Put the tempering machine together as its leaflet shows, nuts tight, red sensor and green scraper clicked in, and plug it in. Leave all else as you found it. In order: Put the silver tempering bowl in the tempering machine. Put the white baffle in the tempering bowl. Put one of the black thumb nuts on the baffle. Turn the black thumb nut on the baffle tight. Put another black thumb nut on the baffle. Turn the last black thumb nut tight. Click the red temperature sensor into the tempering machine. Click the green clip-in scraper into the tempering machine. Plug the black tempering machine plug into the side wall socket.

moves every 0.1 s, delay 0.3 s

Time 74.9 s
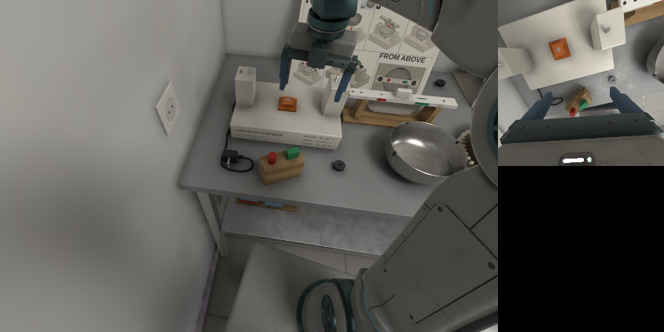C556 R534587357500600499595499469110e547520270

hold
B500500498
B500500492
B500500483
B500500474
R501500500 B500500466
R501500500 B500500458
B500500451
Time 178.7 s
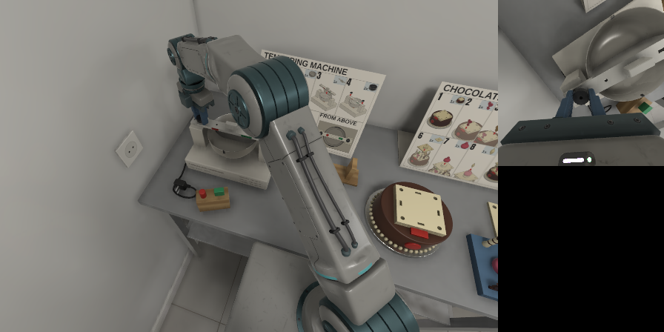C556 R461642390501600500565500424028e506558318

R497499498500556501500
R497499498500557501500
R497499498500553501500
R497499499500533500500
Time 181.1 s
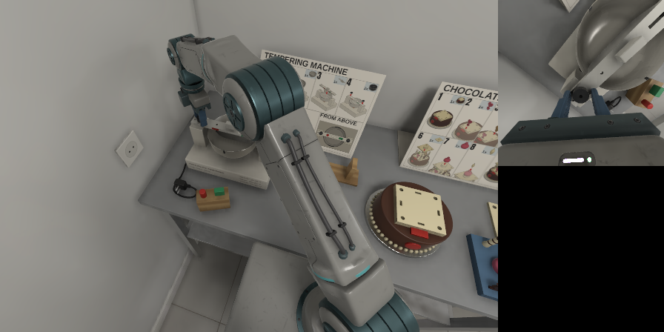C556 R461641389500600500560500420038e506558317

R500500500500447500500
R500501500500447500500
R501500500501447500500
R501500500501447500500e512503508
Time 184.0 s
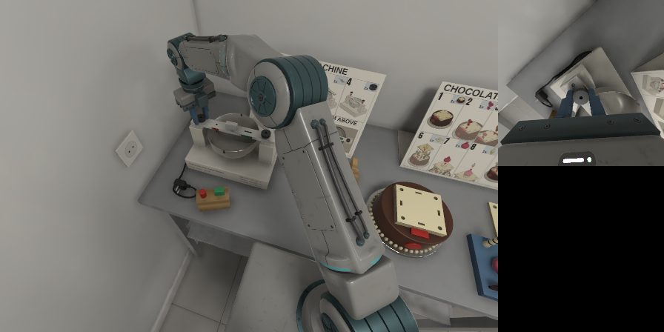C556 R461641389500600500582500558028e514559323

R499499498500553501500
R498499498500553501500
R498499498500553501500
R498499498500554501500
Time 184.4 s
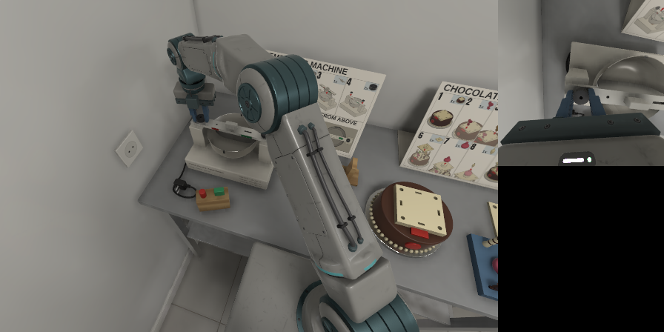C556 R461641390500600500599500483028e510558320

R498499499500554501500
R499499499500554501500
R499499499500554501500
R499499498500554501500
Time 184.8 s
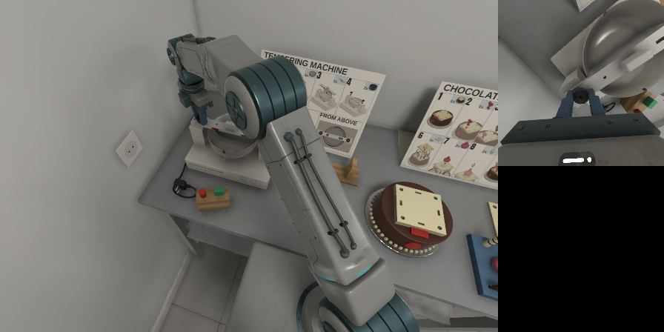C556 R461641389501600500558500419027e506558317

R499499498499555501500
R499499498499556501500
R500499497499553500500
R500499497500534500500
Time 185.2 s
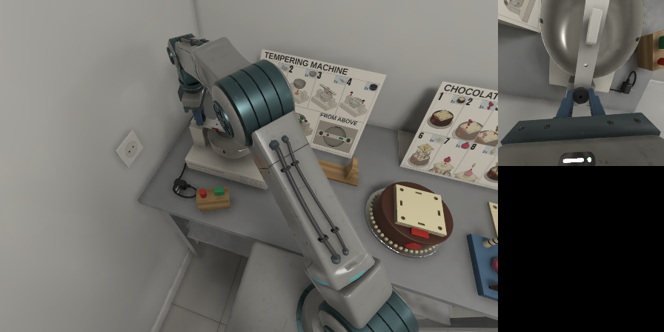C556 R461641389500600500486500401027e501558314

R499499497500514500500
hold
hold
hold
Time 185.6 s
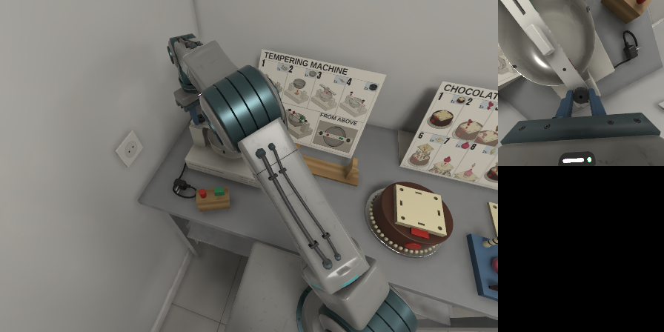C556 R461641390500600500428500430029e498559312

R499499498499501500514
hold
R499500499500500500500
hold
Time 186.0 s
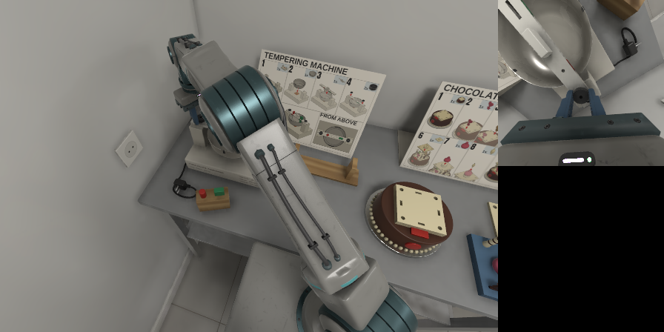C556 R461641390500600500426500433028e498559312

R501494500
R501482500
R501475496500498500504
R501475490500494500500
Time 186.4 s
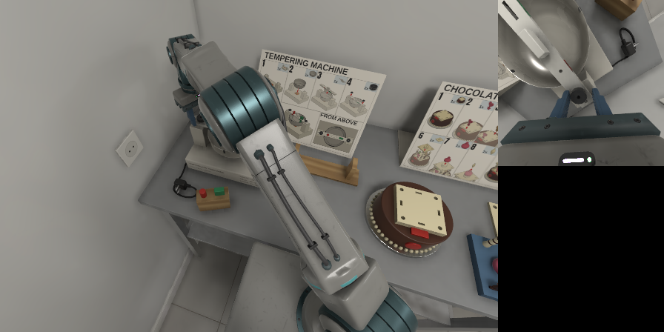C556 R461641389500600500426500433042e497559312

R502483478500488500500
R503497464500481500500e512469476
R505508453500477500500
R505511450500477500500
